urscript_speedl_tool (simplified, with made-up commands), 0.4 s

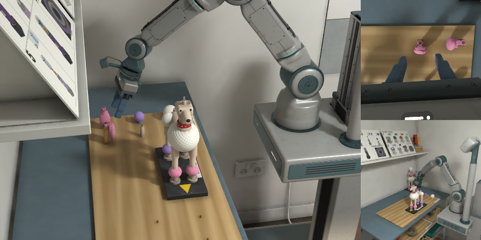R -202 899 1516, -35 93 -9, -26 0 97, 55. Camera 1037, 0 53 85, 100 0 0

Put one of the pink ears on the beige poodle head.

speedl(in_tool([-0.010, -0.006, 0.039, -0.08, 0.03, 0.13]), a=5)
rq_move(127)
